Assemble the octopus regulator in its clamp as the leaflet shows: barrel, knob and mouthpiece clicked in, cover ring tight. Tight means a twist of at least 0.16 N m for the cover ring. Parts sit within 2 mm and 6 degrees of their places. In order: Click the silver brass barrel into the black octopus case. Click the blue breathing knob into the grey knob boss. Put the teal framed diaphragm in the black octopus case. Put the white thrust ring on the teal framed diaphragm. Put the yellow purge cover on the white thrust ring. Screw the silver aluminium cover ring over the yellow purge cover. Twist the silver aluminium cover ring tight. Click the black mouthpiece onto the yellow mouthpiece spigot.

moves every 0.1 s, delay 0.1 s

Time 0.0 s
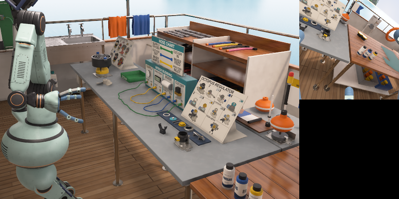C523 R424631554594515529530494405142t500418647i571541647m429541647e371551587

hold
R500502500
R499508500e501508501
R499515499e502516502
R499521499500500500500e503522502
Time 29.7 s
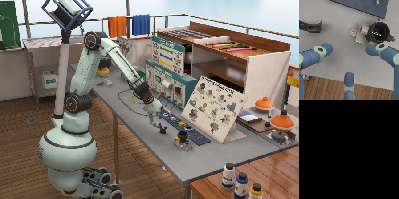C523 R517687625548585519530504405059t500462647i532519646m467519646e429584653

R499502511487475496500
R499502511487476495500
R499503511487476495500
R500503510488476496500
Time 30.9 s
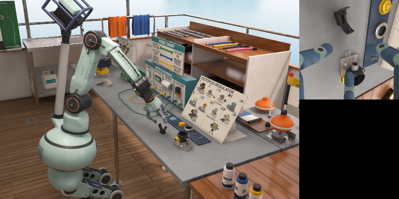C523 R516691639544588520590456497059t500462647i532519646m467519646e427584657

R500504510489474498500
R500505510489474499500
R500506511490474500500
R500506510490473500500
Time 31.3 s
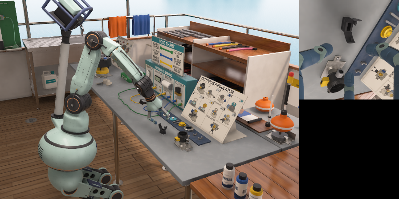C523 R516693644538590521581456539059t500462647i532519646m467519646e428584657

R500506510490473499500
R500506509491474499500
R500506509491474500500
R500506508492474500500
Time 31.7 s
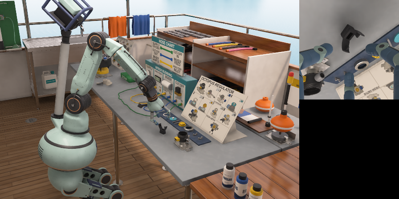C523 R516696648530593522557464574059t500462647i532519646m467519646e431585657

R500506507494478500500
R500505506495483500500
R500503504497488500500
R500502502498493500500
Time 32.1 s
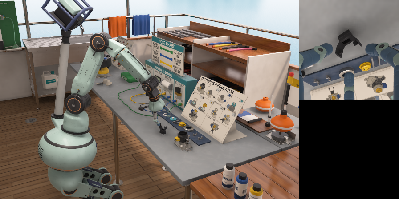C523 R516699651524595521531472591059t500462647i532519646m467519646e434587657

hold
hold
hold
R501506501
R502513502
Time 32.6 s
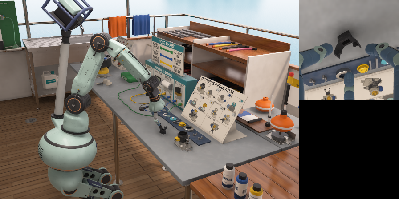C523 R516699651523595521527473592059t500462647i532519646m467519646e435587657

R504521503
R505527503500500499500t500505500i496497500m505497500
R505526503m509495500
R503521503t500505500m504498500
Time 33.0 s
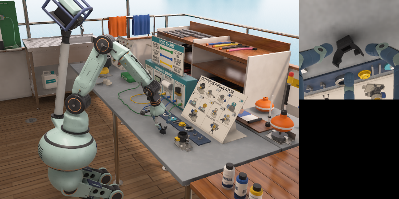C523 R517708653523595521527473592058t500463647i532519646m468519646e441590657

R502515503t500505500i496498500m504498500
R502510502t500505500i496498500m503498500
R501508501i496498500
R501507501t500507498i491495497m509494497
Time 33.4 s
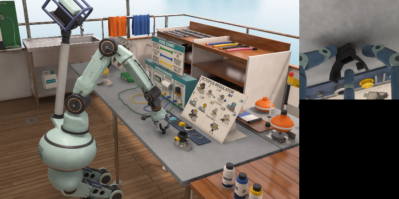C523 R518715654523595521527473592044t500470647i527516646m474515647e446593656

R501505501t500501500i500499500m501499500
R501503500i501500501m499501501
R500502500t500497501
R500501500
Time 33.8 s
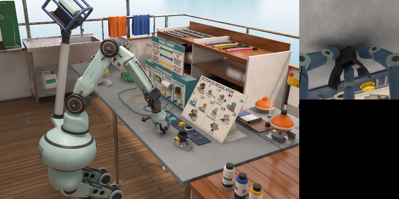C523 R519717654524595521527473592036t500474646i523513646m478513646e448594656

Rt500497501
Rt500504501i495497500m506497500
Rt500510501i489494500m510494500
Rt500506500i494497499m505497499
Rt500508497i489494495m511493495
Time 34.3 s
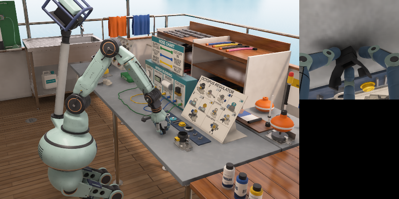C523 R519717654524595521527473592030t500478647i521512647m480512647e448594656

Rt500516491i479488487m522487486
Rt500525485i470482478m531481477
Rt500520489i477487485m524485484
Rt500519490i478488487m522486486
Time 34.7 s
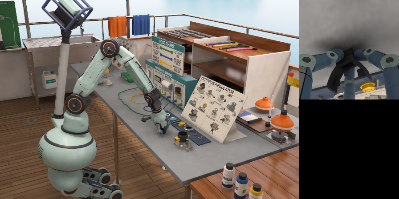C523 R519717654524595521527473592020t500482646i515509645m485509645e448594656

Ri479488487
hold
hold
R500497500
R499494500
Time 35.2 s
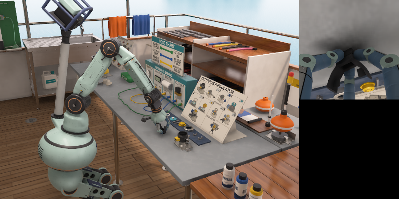C523 R519717654524595521527473592019t500482645i515508645m485509645e448594656

R496491499
R493490497
R486489495
R479492493m521485486
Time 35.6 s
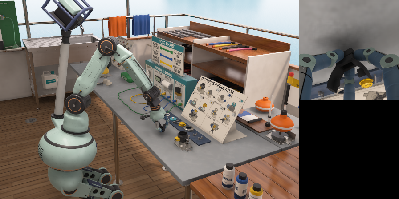C523 R517713653524595521527473592019t500482645i515508645m485509645e445592656

R476497492
R476503492
R481508493
R487510495
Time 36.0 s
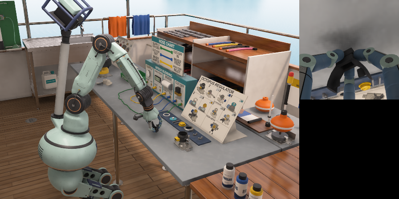C523 R508712650524595521527473592019t500482645i515508645m485509645e438588656

R493511498
R498509500500500501500
R500506500
hold
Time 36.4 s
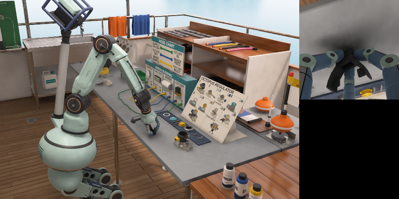C523 R504717649523595521528473592019t500482645i515508645m485509645e439589655

R500501500i479487487m521484486
hold
hold
hold
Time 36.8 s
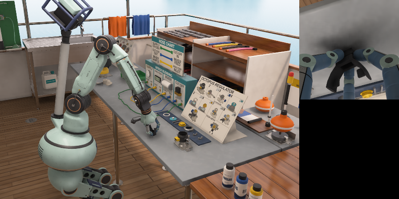C523 R504717649523595521528473592019t500482645i515508645m485509645e440589655

Rt500515493i484490491m516488490
Rt500505498i494496497m506496497
Rt500499500i501500500m499500500
Rt500497500i503502500m497501500
Rt500496500i504502500m496502500
Rt500490500i510506500m491505500
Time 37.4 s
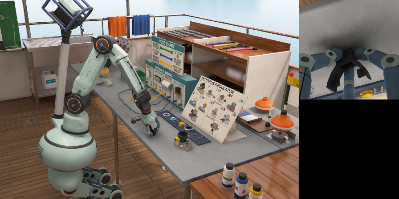C523 R504717649523595521528473592024t500479646i517509645m483510646e440589655

Rt500489501i509505501m491505501
Rt500488501i506504501m494504501
Rt500490501
Rt500491501
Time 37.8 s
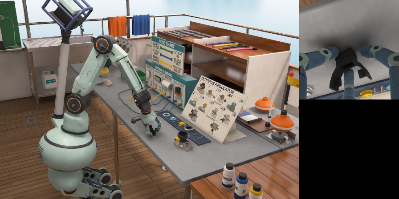C523 R504717649523595521528473592042t500471645i525514646m474515647e440589655

Rt500492502
R499500500
R499499499t500485502i507504500m493504500
R499496499t500481501i510506500m491505500
R499494499t500482501
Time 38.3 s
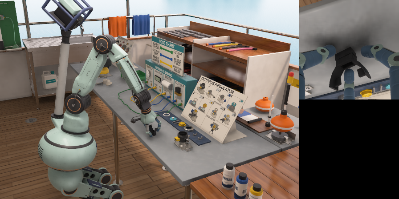C523 R504717649523595521528473592048t500466646i527515646m473516647e439589655

R499492498t500488500
R499490498t500504500
R498486498t500509500
R497481498t500510500
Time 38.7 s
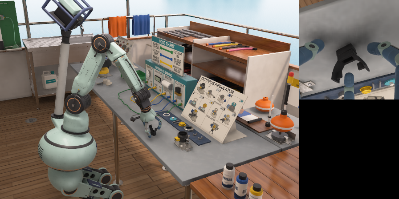C523 R503714648523595521528473592072t500448647i535520646m466520647e437588656

R496475497
R496473496
R496478497500500500500
R498486498
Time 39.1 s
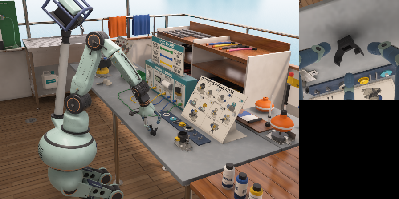C523 R502703647524595521528473592066t500459647i536521646m465520647e428584658

R499493499
hold
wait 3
R501500500
hold
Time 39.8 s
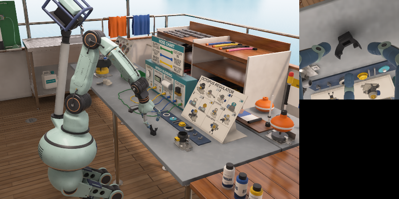C523 R501699646524595521528473592065t500459647i536521646m465520647e425583658

R501500500
hold
hold
R501498504500501498500
R501494509500503497500
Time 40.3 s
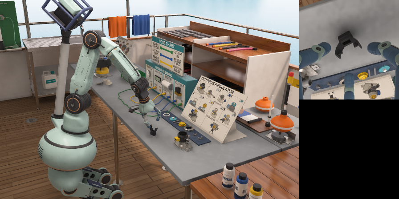C523 R501699646524595521528473592065t500459647i536521646m465520647e426583658

R502490515501504495500
R504487522502506493500
R506484528502508492500
R507483533502509493500
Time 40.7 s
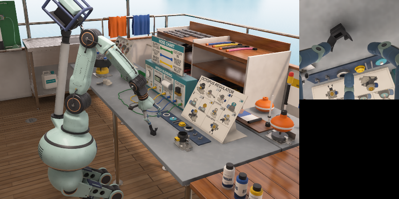C523 R502696651530593520530470591065t500459647i536521646m465520647e419582661

R508484534503508495500
R508485533504508498500
R508487531504508500500
R508488530504508501500
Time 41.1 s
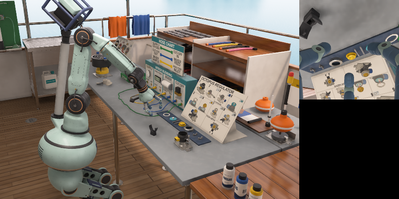C523 R506688667541589519540464584065t500459647i536521646m465520647e411580662

R507489530504507502500
R507489530504507502500
R508489531504508502500
R508489532505509502500
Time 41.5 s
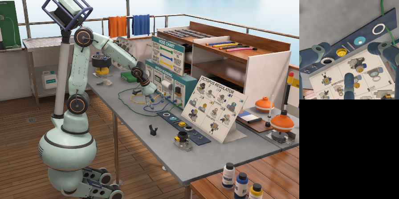C523 R509684679541589519549461578065t500459647i536521646m465520647e411580662

R508490534505509502500
R508490535505509502500
R509489538506509502500
R510487540507510501500
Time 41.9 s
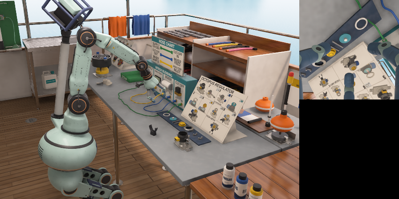C523 R513679695540590519562458567065t500459647i536521646m465520647e414581662

R510488541507511501500
R510488540507510501500
R508490535507509501500
R506491529507507501500
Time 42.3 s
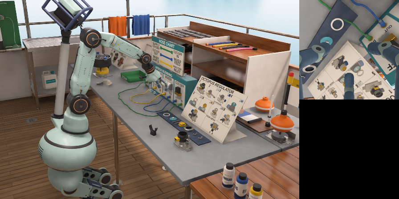C523 R517673712541589521572454552065t500459647i536521646m465520647e420582665

R504494519505505500500
R503495512503503499500
hold
R501500501501500500500
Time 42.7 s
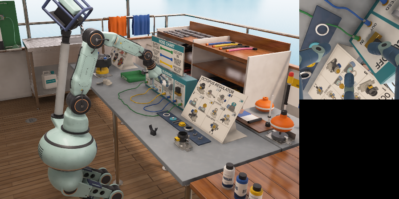C523 R519670722543587523576451542065t500459647i536521646m465520647e422583667

hold
R500500500
hold
B499502505
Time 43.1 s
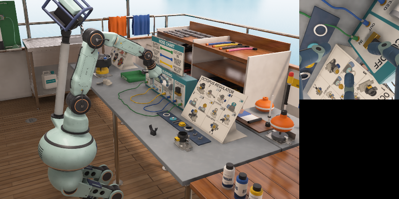C523 R519670722543587524576451542065t500459647i536521646m465520647e422583667

B497506515
B495511526
B493516536
B490520546
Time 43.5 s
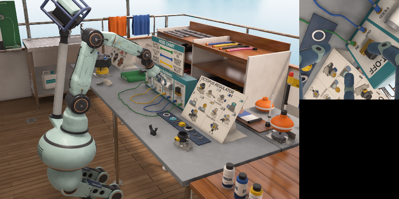C523 R514670728542587526575451545065t500459647i536521646m465520647e420583670

B488524555
B486527562
B484529568
B483531573
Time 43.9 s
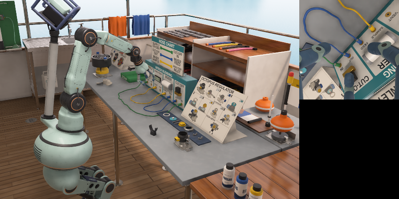C523 R492670751537587532566451556065t500459647i536521646m465520647e408583678

B482532576
B482533578
B482533578
B482533578
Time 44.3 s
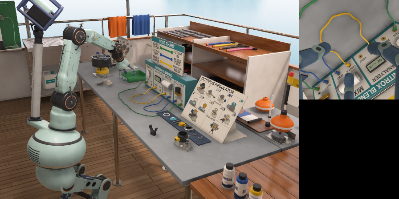C523 R455670776529587539552451570065t500459647i536521646m465520647e390583686

B482532576
B483531572
B485528565
B487525558
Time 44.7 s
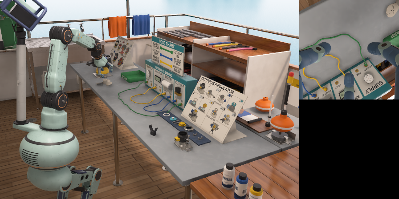C523 R412670792519587545534451580065t500459647i536521646m465520647e370583690

B489521551
B491518543
B493514533
B495510522
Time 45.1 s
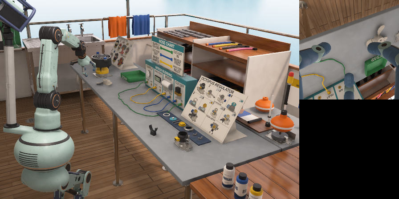C523 R381670798512587548521451585065t500459647i536521646m465520647e356583689

B498505512
B502503506
B508504508
B516508517
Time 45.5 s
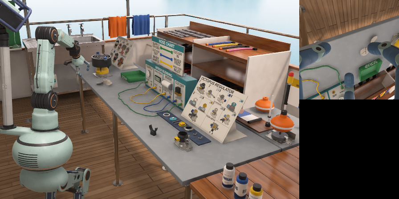C523 R373670798509587548517451585065t500459647i536521646m465520647e352583689

B525512526
B533517535
B540521542
B546525549
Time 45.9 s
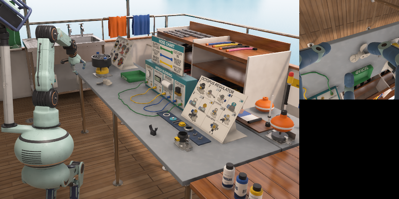C523 R361670811506587549511451586065t500459647i536521646m465520647e348583700

B551527554
B554529559
B558531562
B559533564
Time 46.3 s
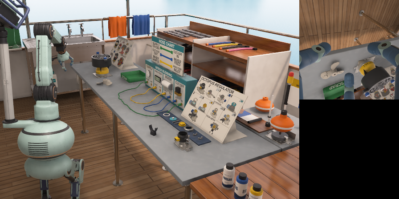C523 R330670834498587549497451587065t500459647i536521646m465520647e335583723

B560533565
B559533564
B558531562
B555530559
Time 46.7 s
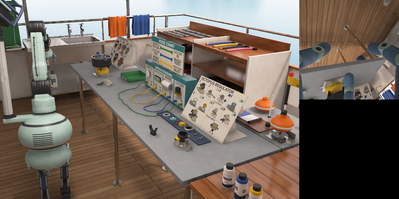C523 R288670856488587548480451585065t500459647i536521646m465520647e315583748

B550527554
B545524549
B540521543
B533517535
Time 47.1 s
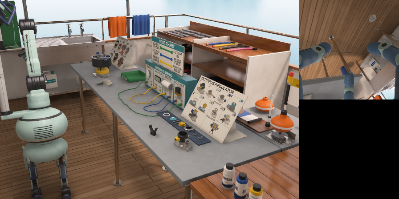C523 R249670867481587545466451580065t500459647i536521646m465520647e294583765

B525513527
B517508518
B509504509
B504501502
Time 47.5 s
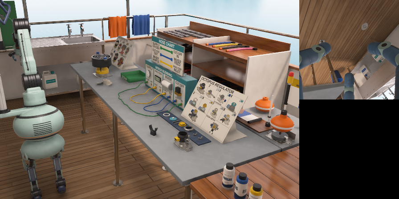C523 R229670870477587543459451577065t500459647i536521646m465520647e283583773

B505500499
B512499499
B520500500
B526500501
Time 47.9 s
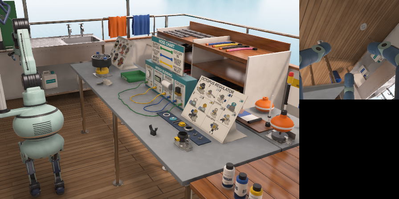C523 R228670871476587543459451577065t500459647i536521646m465520647e281583775

B532500501
B538500500
B543500500
B548501500
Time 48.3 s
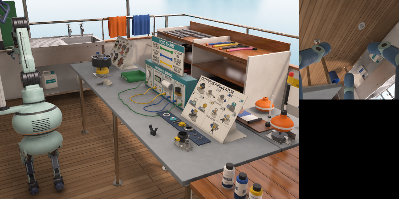C523 R221670884476587543459451577065t500459647i536521646m465520647e275583787

B552501500
B556500500
B560500500
B564500500
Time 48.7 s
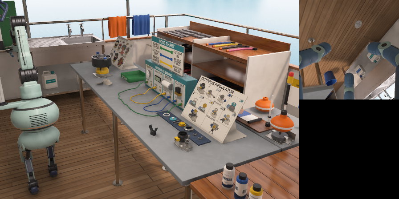C523 R210670904476587543459451577065t500459647i536521646m465520647e264583807

B566500500
B569500500
B571500500
B572500500
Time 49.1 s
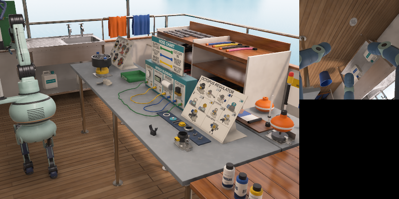C523 R196670930476587543459451577065t500459647i536521646m465520647e250583832

B572500500
B572500500
B572500500
B572500500
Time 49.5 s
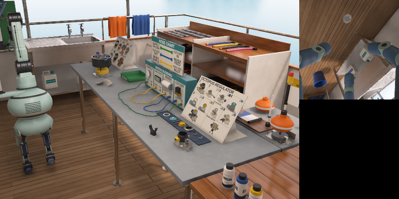C523 R181670958476587543459451577065t500459647i536521646m465520647e235583860

B570500500
B567500500
B565500500
B562500500
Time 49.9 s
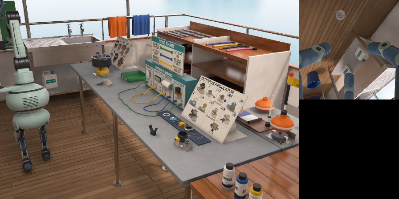C523 R167670985476587543459451577065t500459647i536521646m465520647e221583888

B559500500
B554500500
B550501500
B546501500
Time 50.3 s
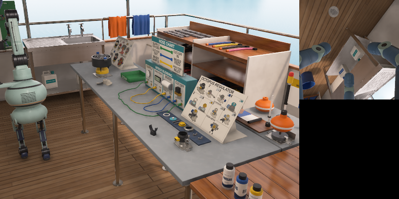C523 R156670999476587543459451577065t500459647i536521646m465520647e209583911

B540500500
B535500500
B528500500
B523500500
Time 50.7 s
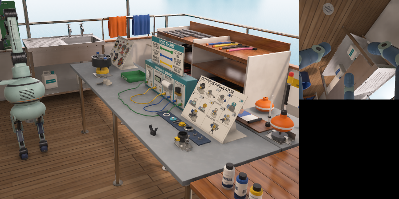C523 R146670999476587543459451577065t500459647i536521646m465520647e200583926

B517500500
B510500500
B504500499
B504500496
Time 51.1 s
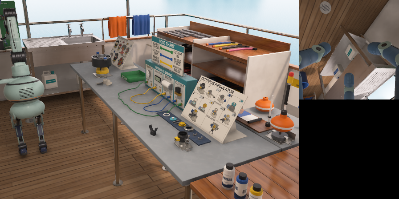C523 R142670999476587543459451577065t500459647i536521646m465520647e196583933

B510500489
B519499481
B528499473
B535499465
